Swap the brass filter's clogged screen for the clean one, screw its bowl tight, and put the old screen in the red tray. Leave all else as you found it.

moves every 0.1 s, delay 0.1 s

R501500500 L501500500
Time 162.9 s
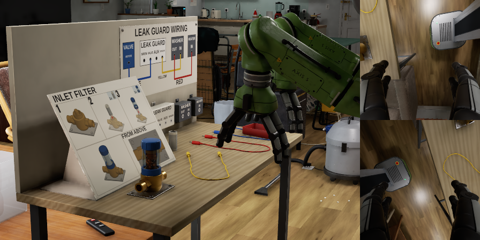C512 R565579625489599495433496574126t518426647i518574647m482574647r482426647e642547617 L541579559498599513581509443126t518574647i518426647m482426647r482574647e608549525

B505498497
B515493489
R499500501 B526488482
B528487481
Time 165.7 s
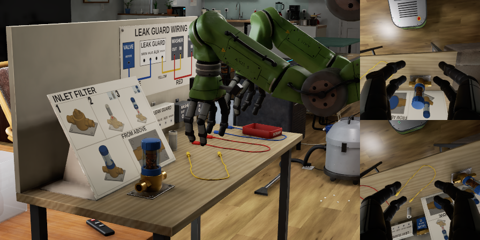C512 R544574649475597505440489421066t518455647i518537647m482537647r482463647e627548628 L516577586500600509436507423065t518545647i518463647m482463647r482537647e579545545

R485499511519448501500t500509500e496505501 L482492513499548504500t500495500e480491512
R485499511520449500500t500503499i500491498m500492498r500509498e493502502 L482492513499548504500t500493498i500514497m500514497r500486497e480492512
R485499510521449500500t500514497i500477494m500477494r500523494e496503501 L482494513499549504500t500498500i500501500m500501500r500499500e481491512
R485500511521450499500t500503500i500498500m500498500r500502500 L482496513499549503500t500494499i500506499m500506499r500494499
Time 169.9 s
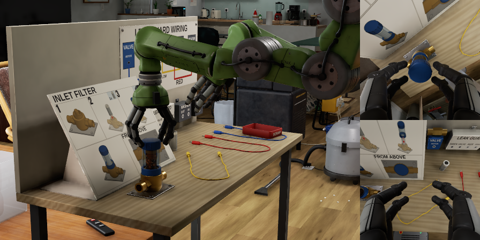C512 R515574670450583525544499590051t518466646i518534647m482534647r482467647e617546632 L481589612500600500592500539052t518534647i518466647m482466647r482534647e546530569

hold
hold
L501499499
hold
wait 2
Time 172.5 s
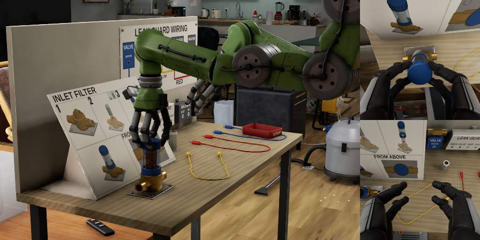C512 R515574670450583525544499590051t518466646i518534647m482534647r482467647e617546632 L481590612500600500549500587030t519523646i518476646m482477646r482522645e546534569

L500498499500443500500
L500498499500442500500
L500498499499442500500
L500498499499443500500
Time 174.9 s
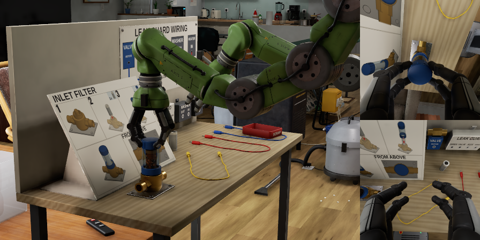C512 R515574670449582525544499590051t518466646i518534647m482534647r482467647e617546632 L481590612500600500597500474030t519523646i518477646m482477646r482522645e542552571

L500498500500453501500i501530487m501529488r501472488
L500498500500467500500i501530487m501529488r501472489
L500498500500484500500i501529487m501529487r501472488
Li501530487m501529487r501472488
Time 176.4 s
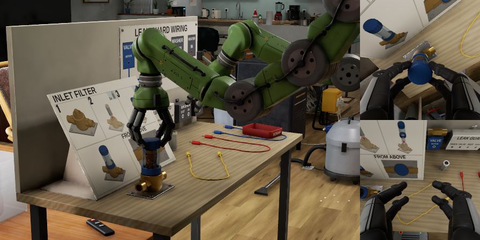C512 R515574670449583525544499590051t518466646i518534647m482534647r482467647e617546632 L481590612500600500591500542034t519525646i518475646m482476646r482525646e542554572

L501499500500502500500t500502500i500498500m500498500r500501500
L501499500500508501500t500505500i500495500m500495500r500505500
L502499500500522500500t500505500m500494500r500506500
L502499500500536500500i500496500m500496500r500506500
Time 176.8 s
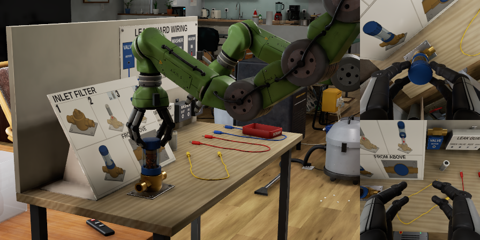C512 R515574670450583525544499590051t518466646i518534647m482534647r482467647e617546632 L481589612500600500593500537039t519528646i518472646m482473646r482527646e542553572

L502500499500548500500r500502500
L502500499500554500500t499501500
L501499499500556500500
L501499499500557500500
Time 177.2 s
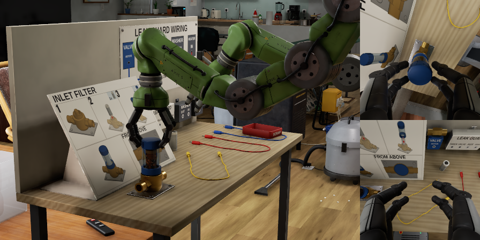C512 R515574670449583525544499590051t518466646i518534647m482534647r482467647e617546632 L481589612500600500594500465047t519531646i518469646m482469646r482532646e542552571

L501499499500557500500
L501499499500557500500
L501499499500556500500
L502499499500557500500
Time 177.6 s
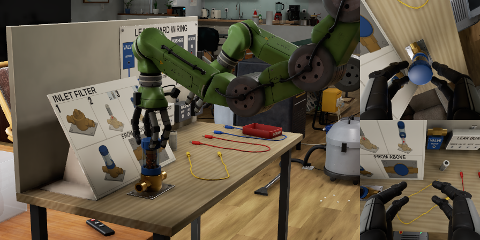C512 R515574670449583525544499590051t518466646i518534647m482534647r482467647e617546632 L481589612500600500547500412047t518532646i518469646m482469646r482532646e543550571

L501499500500557500500
L501499500500557500500
L501499499500556500500
L501499499500557500500
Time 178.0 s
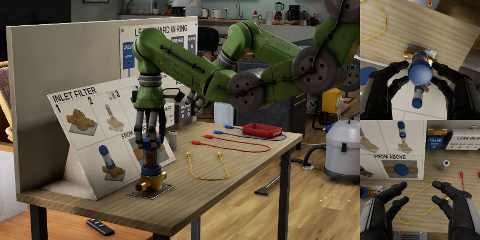C512 R515574670449583525544499590051t518466646i518534647m482534647r482467647e617546632 L481589612500600500457500410047t518532646i518469646m482469646r482532646e543547571

L501499499500557500500
L501499500500557500500
L502499500500556500500
L502499500500557500500
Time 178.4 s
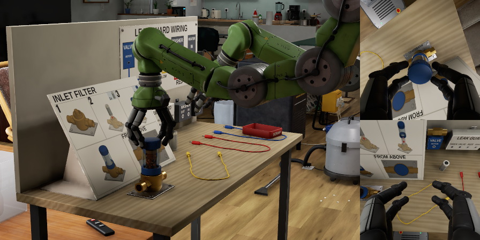C512 R515574670449583525544499590051t518466646i518534647m482534647r482467647e617546632 L481589612501600500408500460047t518532646i518469646m482469646r482532646e544545570

L501499499501557500500
L501499499501557500500
L501499499500556500500
L501499500500556501500
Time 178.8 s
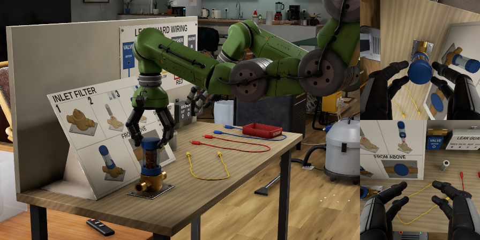C512 R515574670449583525544499590051t518466646i518534647m482534647r482467647e617546632 L481589612501600500413501549047t518532646i518469646m482469646r482532646e544541570

L501499500500557500500
L501499500500557500500
L501499499500557500500
L502500499501557500500
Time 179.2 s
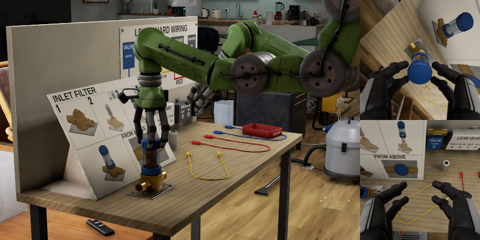C512 R515574670449583525544499590051t518466646i518534647m482534647r482467647e617546632 L481589612500600499477501597047t518532646i518469646m482469646r482532646e545537570

L501499499501557500500
L501499499500556500500
L501499499500556500500
L501499500500554500500
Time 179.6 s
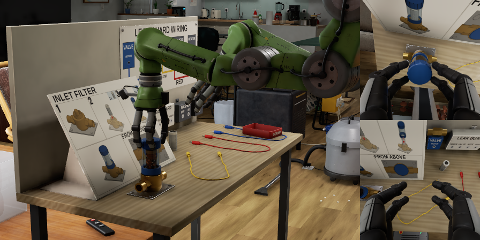C512 R515574670449583525544499590051t518466646i518534647m482534647r482467647e617546632 L481589612500600499555501583047t518532646i518469646m482469646r482532646e546534569

L501499500501548500500
Re499501500 L501499500501537500500e500489500
L501499499500519500500
hold
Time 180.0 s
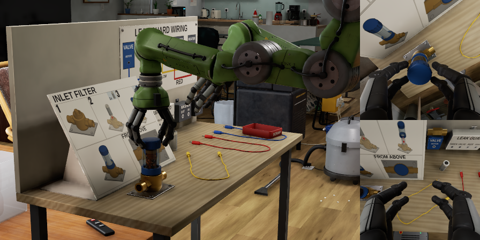C512 R515574670450583525544499590051t518466646i518534647m482534647r482467647e617546632 L481589612500600500594500535047t518532646i518469646m482469646r482532646e546530569

hold
L501499500500500500500
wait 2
Lt500496500i500504500m500504500r500496500
Lt500490500i500509500m500509500r500491500
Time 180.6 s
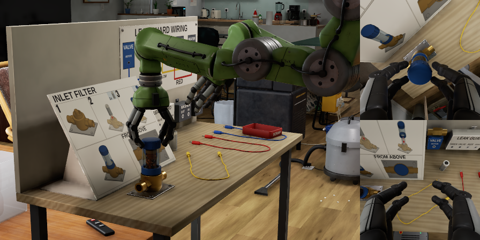C512 R515574670449583525544499590051t518466646i518534647m482534647r482467647e617546632 L481589612500600500594500534047t518532646i518469646m482469646r482532646e546530569

Lt500489500i500511500m500511500r500489500
Lt500498500i500503500m500503500r500497500
Lt500493497i500512496m500513496r500489496
Lt500484493i500524490m500525490r500477491
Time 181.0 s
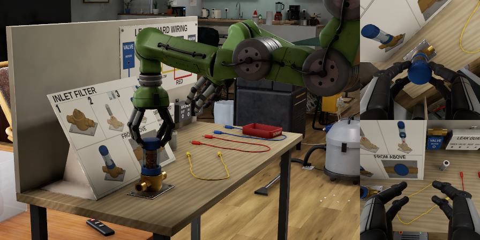C512 R515574670449583525544499590051t518466646i518534647m482534647r482467647e617546632 L481589612500600500594500534034t518524647i518475647m482474647r482525647e546530569

Lt500479491i500530486m500531486r500470487
Lt500481492i500529488m500530487
L501498499500494501500m500529488
L501498499500479501500r500472488
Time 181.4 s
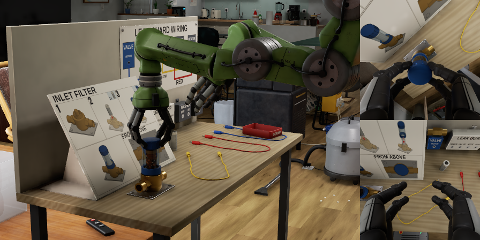C512 R515574670450583525544499590051t518466646i518534647m482534647r482467647e617546632 L481590612500600500594500535029t519522645i518477645m482476645r482523645e546530569

L501498500501464500500
L501498500501452500500i500528488
L502498500500445500500
L502498500500443500500
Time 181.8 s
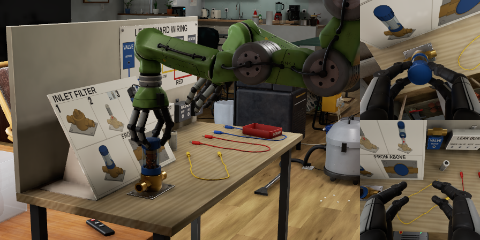C512 R515574670450583525544499590051t518466646i518534647m482534647r482467647e617546632 L481590612500600500561500579029t519522645i518477645m482477645r482523645e546533569

L502498500500443500500
L502498499500443501500
L502498500499443500500
L502498500499443500500
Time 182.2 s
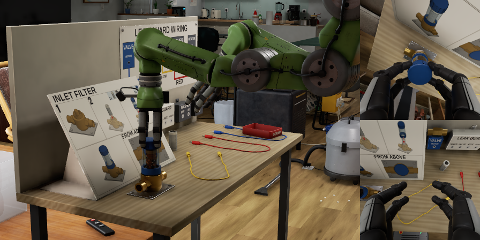C512 R514574670450583525544499590051t518466646i518534647m482534647r482467647e617546632 L481589612500600500494500600029t519522645i518477645m482477645r482523645e545536569

L502498500500443500500
L502498500500443501500
L502498500500443500500
L502498500500443500500
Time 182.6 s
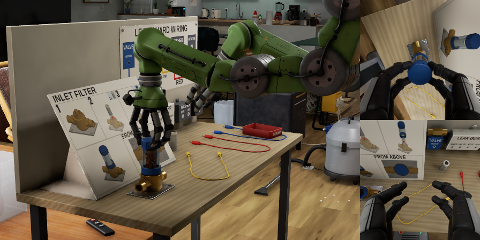C512 R515574669450583525544499590051t518466646i518534647m482534647r482467647e617546632 L481589612500600500422500563029t519522645i518477645m482477645r482523645e545540570

L502498500500443500500
L502498500499443500500
L502498500500443500500
L501498500500442500500
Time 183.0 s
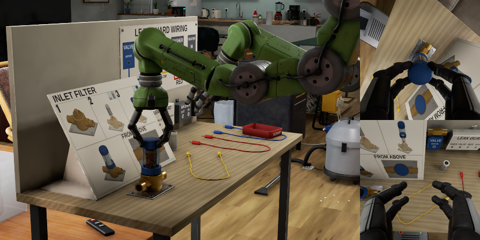C512 R515574670450583525544499590051t518466646i518534647m482534647r482467647e617546632 L481589612500600500401500486029t519522645i518477645m482477645r482523645e544544570

L501498500500442500500
L501498500500443500500
L501498500500443500500
L501498500500443499500
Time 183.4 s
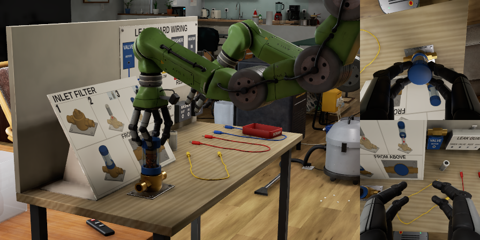C512 R515574670449583525544499590051t518466646i518534647m482534647r482467647e617546632 L481589612500600500444500417029t519522645i518477645m482477645r482523645e544547570

L501498500500443500500
L501498500500443500500
L501498500500443500500
L501498500500443500500
